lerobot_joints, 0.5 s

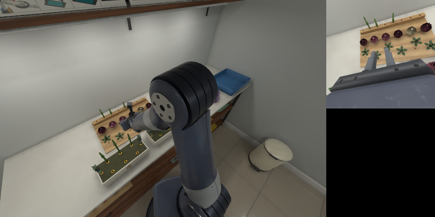R joints -37 29 110 2 -9 -2, 477 310 216, 62 45 -65, 59 -81 0, 25. Torso joints 548. Base. Camera 20 145 774, 69 -8 -72, -11 -99 0
{"j1.pos": -36.7, "j2.pos": 29.3, "j3.pos": 109.9, "j4.pos": 2.1, "j5.pos": -9.0, "j6.pos": -1.9, "grip.pos": 23, "t1.pos": 547.5, "forward.pos": 0.0, "left.pos": 0.0, "turn_left.pos": 0.0}

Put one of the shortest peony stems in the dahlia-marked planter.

{"j1.pos": -37.1, "j2.pos": 45.9, "j3.pos": 86.9, "j4.pos": 2.3, "j5.pos": -3.6, "j6.pos": -2.7, "grip.pos": 23, "t1.pos": 547.5, "forward.pos": 0.1, "left.pos": -0.1, "turn_left.pos": 0.0}
